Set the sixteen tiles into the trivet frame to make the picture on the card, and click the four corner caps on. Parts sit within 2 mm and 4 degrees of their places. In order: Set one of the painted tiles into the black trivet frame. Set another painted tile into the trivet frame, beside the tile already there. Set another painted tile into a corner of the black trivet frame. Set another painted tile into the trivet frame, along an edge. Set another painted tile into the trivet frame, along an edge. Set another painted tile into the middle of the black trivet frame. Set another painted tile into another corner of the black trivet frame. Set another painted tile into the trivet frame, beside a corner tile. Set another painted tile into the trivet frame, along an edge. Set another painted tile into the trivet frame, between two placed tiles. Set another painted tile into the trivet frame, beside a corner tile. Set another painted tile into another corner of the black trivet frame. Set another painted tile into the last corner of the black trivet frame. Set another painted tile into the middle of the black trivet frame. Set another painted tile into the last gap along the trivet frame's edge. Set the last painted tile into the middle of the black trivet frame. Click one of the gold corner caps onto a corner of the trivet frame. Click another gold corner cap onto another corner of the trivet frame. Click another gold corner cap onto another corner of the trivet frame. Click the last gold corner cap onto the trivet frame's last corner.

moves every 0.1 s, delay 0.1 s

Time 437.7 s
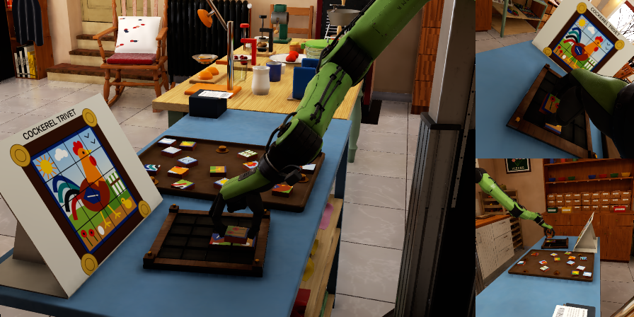C521 R501633487495600502401495514040t516519624i523574625m507574625r490542556e559561547

R499500504
hold
hold
hold
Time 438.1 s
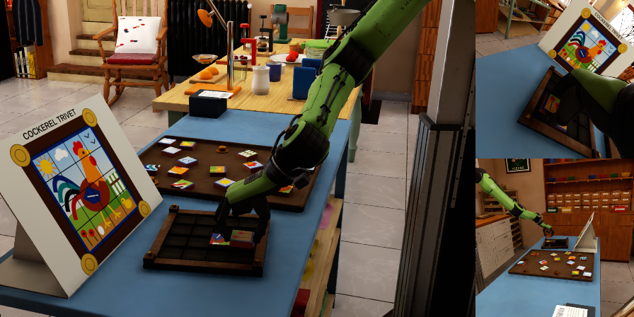C521 R502633485495600502401495512040t516519624i523574625m507574625r490542556e559561546

hold
Rt499511498i500495499m499494498r500501500
hold
hold
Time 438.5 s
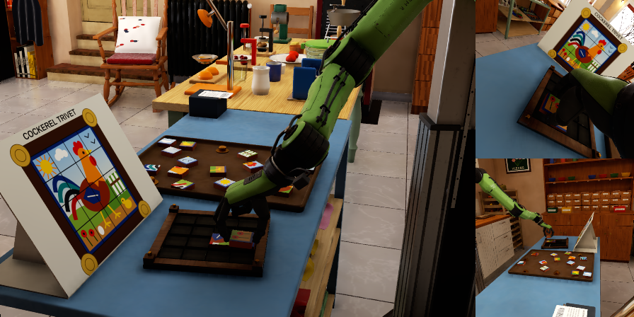C521 R502633485495600502401494512040t515519624i524574625m506573625r490542556e559561546

hold
R500504500500500499500
R500509500501500498500
R500512500500500498500
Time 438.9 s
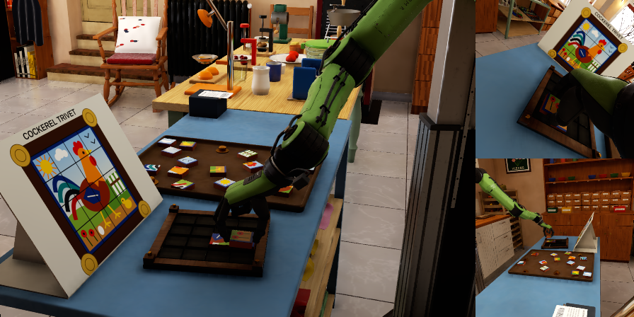C521 R502634485495600502401495512040t514519624i524573625m506573625r490543556e559561545

R500513499499499498500t501511499i500495500
R500513500499499498500
R500512501500500498500
R500508500
